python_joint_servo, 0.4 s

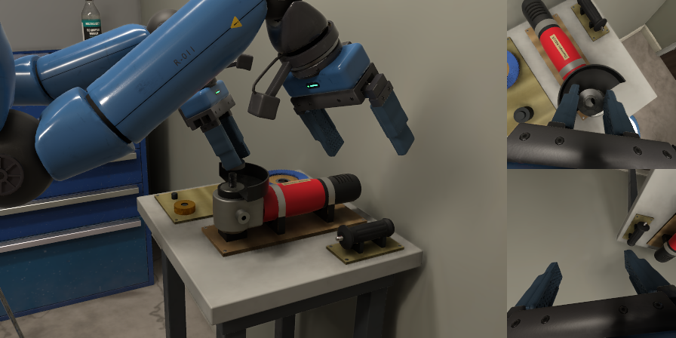R joints 9 7 122 0 -93 -30, 553 -288 247, 57 -9 -82, -27 92 -28, 94. L joints -25 5 106 8 -83 163, 502 -19 145, 37 -33 -87, -68 -73 -1, 37. Torso joints 841. Base. Camera 157 -781 449, 41 83 -36, 90 -44 2
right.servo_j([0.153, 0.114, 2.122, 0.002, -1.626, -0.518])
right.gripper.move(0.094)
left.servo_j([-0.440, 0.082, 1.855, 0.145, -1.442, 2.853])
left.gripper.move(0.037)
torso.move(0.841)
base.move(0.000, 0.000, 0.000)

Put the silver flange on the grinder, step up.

left.servo_j([-0.464, 0.081, 1.850, 0.142, -1.435, 2.859])
left.gripper.move(0.027)
